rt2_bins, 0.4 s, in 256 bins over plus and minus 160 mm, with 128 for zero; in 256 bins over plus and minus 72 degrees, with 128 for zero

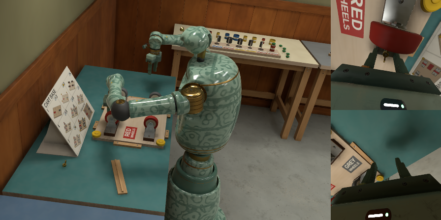R 392 -347 157, 1 0 -100, -30 -96 0, 52. L 482 98 55, -1 0 -100, 99 17 -1, 45. Base. Camera -9 1641 1073, 12 -85 -50, -97 -21 12

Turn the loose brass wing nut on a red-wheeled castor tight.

0 128 128 128 128 128 128 135 118 115 136 128 128 127 151 128 128 128
